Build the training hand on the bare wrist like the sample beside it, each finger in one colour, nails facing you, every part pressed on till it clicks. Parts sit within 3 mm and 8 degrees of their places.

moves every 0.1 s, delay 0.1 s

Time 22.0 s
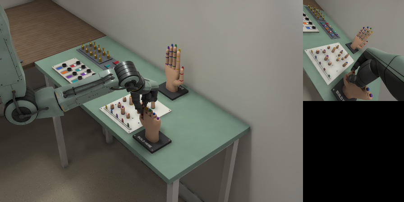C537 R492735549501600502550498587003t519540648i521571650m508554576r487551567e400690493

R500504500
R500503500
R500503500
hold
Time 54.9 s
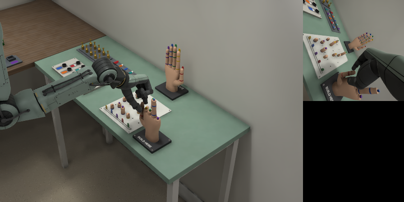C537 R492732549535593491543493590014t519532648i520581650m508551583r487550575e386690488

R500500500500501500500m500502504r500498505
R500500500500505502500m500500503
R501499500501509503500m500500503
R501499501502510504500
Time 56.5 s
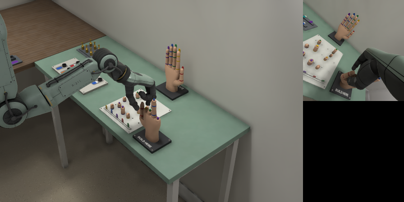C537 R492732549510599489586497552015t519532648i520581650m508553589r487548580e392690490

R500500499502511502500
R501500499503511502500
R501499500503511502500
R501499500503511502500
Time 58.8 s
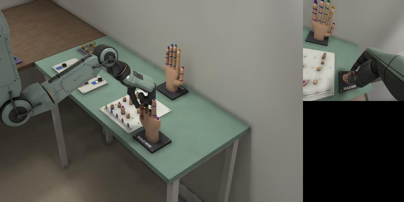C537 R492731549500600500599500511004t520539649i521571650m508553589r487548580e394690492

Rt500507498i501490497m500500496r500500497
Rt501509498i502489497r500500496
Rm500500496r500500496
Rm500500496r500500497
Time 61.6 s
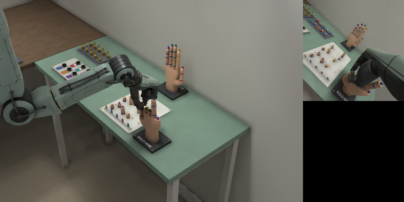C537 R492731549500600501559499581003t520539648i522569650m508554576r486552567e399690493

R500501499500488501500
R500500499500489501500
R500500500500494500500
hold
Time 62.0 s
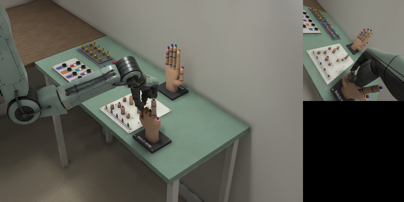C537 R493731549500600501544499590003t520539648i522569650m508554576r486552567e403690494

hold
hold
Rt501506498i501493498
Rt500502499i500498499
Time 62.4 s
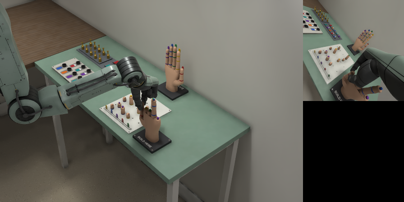C537 R492731550500600501544499590003t520539648i522569650m508554576r486552567e403690494

Rt500499500i500501500
hold
Rt500499500
Rt500499500i500501500
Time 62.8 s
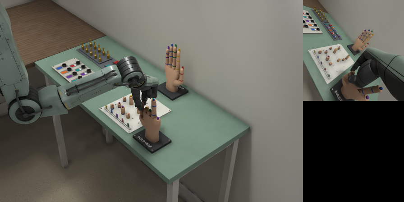C537 R492731549500600501544499590005t520538648i522571651m508554576r486552567e403690494

Rt500497500i499503500
Rt500494500i499509499m500499503r500498503
Rt500491500i498512499m500500505r501497507
Rt500489500i498512499m500499509r501497508
Rt500491500i499509500r500498507
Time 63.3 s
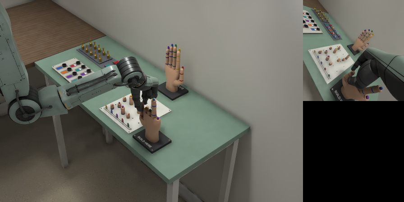C537 R492731549500600501544499590018t520530648i520581650m508553580r486549572e403690494

Rt500495500m499501504r500499505
Rt500499500m499500503
Rm500499504r500500502
Rm500499504
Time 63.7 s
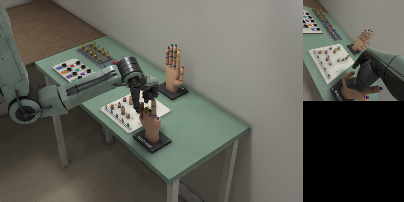C537 R492731549500600501544499590027t519524648i520588650m508553586r487548578e403690494

hold
hold
R495502498
R491504496
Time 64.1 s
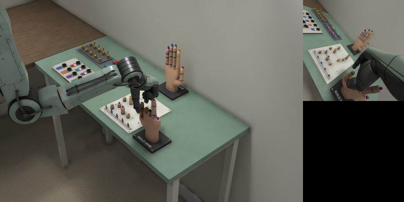C537 R492732549500600501544499590026t520524648i520588650m508552589r486548579e402690494

R489505496
R490504496
R494505498
R499505500
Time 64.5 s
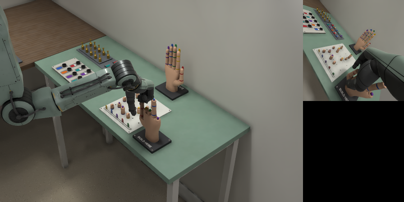C537 R488734548500600501544499590026t520524648i520588650m508552589r486548579e398690493

R500506500
R500507500
R499508499
R498511499
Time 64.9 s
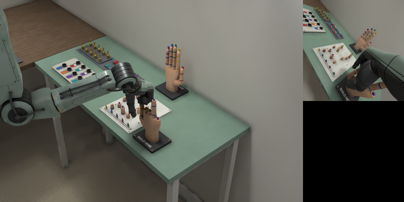C537 R488736548501600501544499590026t520524648i520588650m508552588r486548579e397690493

R498514499499500501500
R497517498
R497517498m500501504
R496517497m500500507
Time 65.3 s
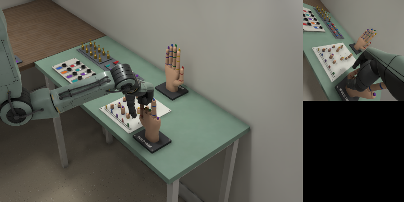C537 R488736548502600502544498590027t520524648i520588650m508553585r486548579e397690492

R496517497
R497516497m500500509
R497509497
R498501498m500500510
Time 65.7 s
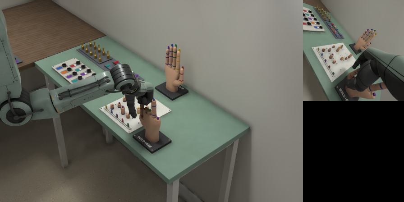C537 R488736548503600501544497590027t520524648i520588650m508552586r486548579e397690492

R499495499
R500488500m499501505
R501480500m499500502
R500476500m500499498
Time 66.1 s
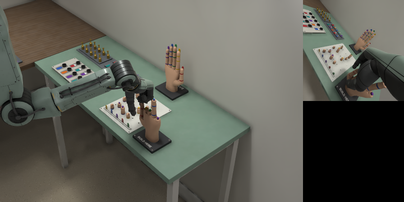C537 R488731548500600500544499590027t520524648i520588650m508552595r486548579e398690493

R500479500
R500484500m500499497
R500491500m500500498
hold
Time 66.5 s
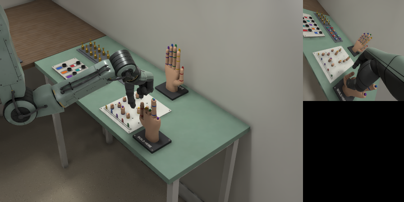C537 R488724548500600500544499590026t520524648i520588650m508551592r486548579e400690493

Rm500501499
Rm500501499
Rm500501499
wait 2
R495506505500503500500t500503500i500498500
R488514511500508500500t500506500i500494500
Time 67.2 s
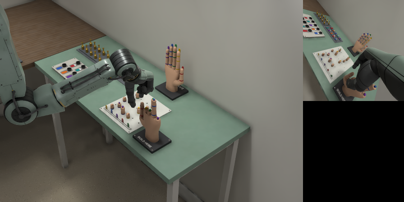C537 R487725548500600500546500589026t520525648i520588650m508553590r486548579e399690493

R480521517500513500500t500509500i500491500
R476526521500517500500t500510500i501489500
R476531522500519499500t500509500i501490500
R478533520500519499500t500501500i500497500m500500499
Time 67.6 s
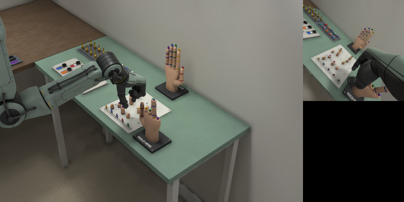C537 R478736557499600499566501575009t520536648i521576650m508553590r486548579e388690488

R483534515501518499500
R488534510501517499500t500501500i500498500
R493530506501514500500
R497524503501511500500t500504500
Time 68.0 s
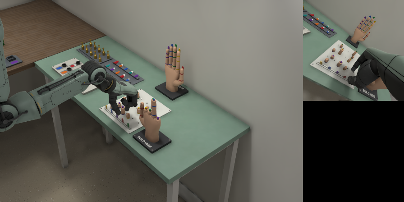C537 R472749561500600500581500559008t520536648i521574650m508553589r486548579e385690484

R499514501t500501500i500498500
R500505500500502499500t500505499i501494499m500500498r500501498
Rt500501500i500501500m500500501r500500501
Rt500501500i500499500m500500501r500500501
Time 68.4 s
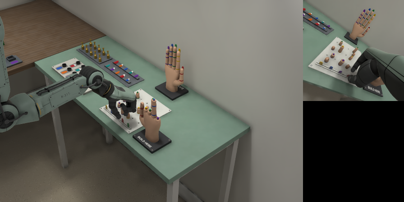C537 R472754562500600500585499552001t520540648i522570650m508553588r486549578e385690484

Ri499503501
hold
hold
R500505500i500501500
R500509499
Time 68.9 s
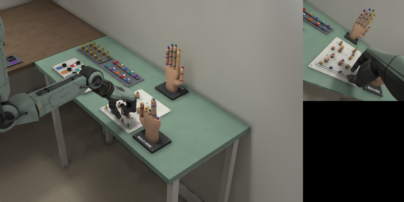C537 R472755562500600500585499552003t520540648i521573650m508553590r486548580e385690484

R500510499
R500509500
R500506500
hold
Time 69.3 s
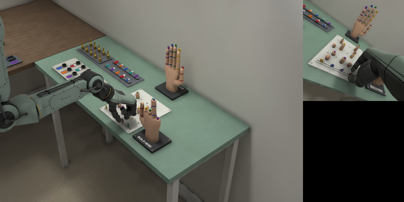C537 R472758562500600500585500552003t520540648i521573650m508553590r486548580e385690484

hold
Ri500498500
Rt500504501i501494500
hold
Rt500504500i501494500
Rt500506500i501494500
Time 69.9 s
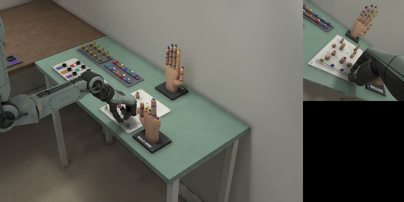C537 R472758562500600500585499552000t520542649i522568651m508553590r486548580e385690484

Ri500495500
R500499500t499505500
R500496500t500503499i501496499
R500491500t500506497i501492497m500500497r500500497
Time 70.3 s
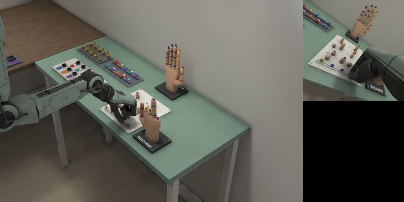C537 R472758562500600500585499552000t519547650i522564651m508553590r486548580e385690484

R501481499t501506497m500499496r500500496
R503470497501501499500t501508497i501491497
R509460493501501498500t501508498i501492498m500500496r500500496
R514454490501501498500t501507498m500500496
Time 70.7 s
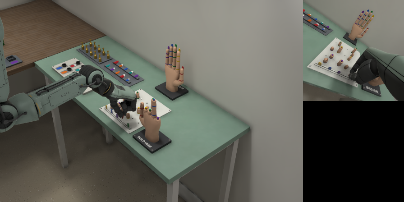C537 R473748561502600502586498551000t520547648i522563650m508552586r486548576e384689483

R518452487501501498500m500500496r500500497
R520455485501501498500m500500496r500501497
R523464484500501498500
R525473483500501498500
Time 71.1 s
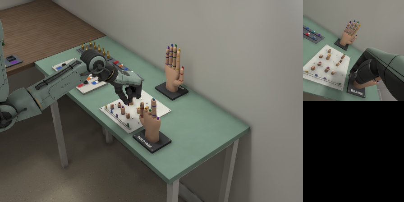C537 R481728555505600503586494550000t519547649i522563650m508552580r486549572e386690486

R524485484500501498500m500501498r500501498
R519493487
R511498492500500499500
hold
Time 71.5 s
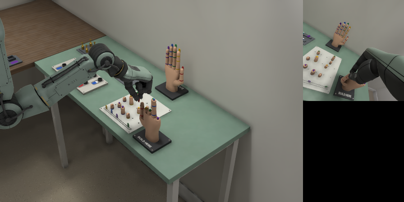C537 R490722549507600504587492549000t519547649i522563650m508553578r486550570e389690489

hold
hold
hold
R500502500502501499500
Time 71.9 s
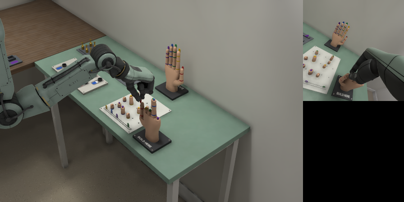C537 R491722548508600504587491549000t519547649i522563650m508553578r486550569e389690489

R500504500503501498500
R500508500502500499500
R500509500
R500506500
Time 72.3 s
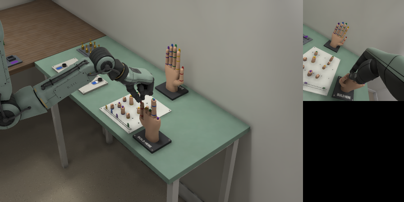C537 R491724548509599506587489548000t519547649i522563650m508553578r486550569e387690488

hold
hold
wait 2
R501500500
R502501500
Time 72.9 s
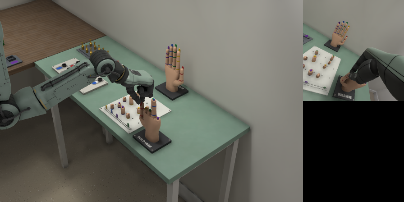C537 R491725548509599507587489548000t519547649i522563650m508553578r486550569e387690488

R501502500
R500503500
hold
R500502500
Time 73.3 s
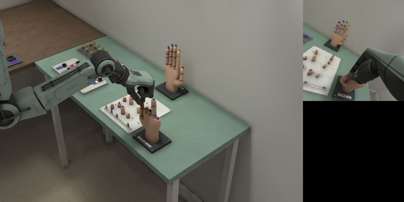C537 R491726548509599507587489548000t519547649i522563650m508553578r486550569e387690488

hold
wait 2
Rt501504499i501497499
Rt500501500i500499500
Rt500499500i500501500
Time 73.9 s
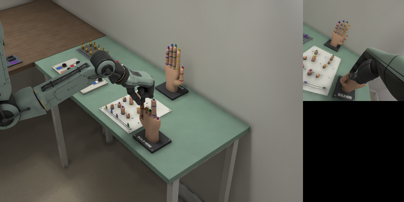C537 R491726548510599507587488548000t520546649i522563650m508553578r486550569e387690488

hold
Rt500499500i500501500
Rt500499500i500502500
Rt500495500i499506500m500500501r500500501
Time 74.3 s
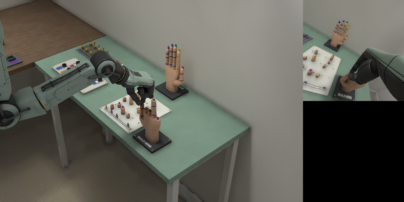C537 R491726548510599507587488548000t519545649i522564650m508553578r486550569e387690488

Rt500491499i498512499m500499506r500499505
Rt500490500i498517499m500500504r500499507
Rt500489500i498516499m500497505r500499507
Rt500490500m500498505r500499505
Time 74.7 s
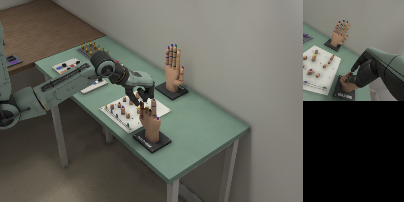C537 R491726548509599507587489548007t519537648i521575649m508553582r486549574e387690488

Rt500489500i499507501
Ri499504501r500500502
Rt501497500m500501502
Ri500501500
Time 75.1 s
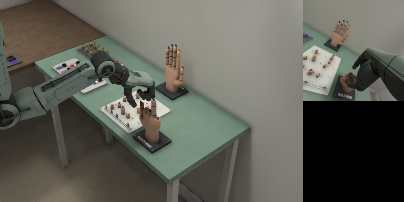C537 R491726548509599507587489548026t519524649i519587650m508551587r486548579e387690488

Rt500501500
Rm500501501
Rm500501501
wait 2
R496505502499500503500
R492510503497500505500
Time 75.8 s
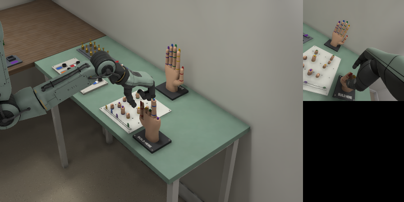C537 R491727548509599506587489548026t519525649i520588650m508552589r486549580e387690488

R490512504495500506500
R491511504496500506500
R495509502498500504500
R498506501499500501500
